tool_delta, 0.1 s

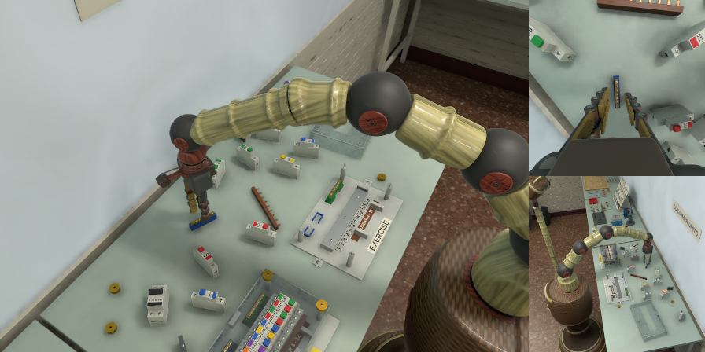R -165 914 705, -1 100 0, 55 1 -84, 32. Base. Camera 975, 0 74 67, 100 0 0

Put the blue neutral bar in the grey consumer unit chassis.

R501500507 B500500500
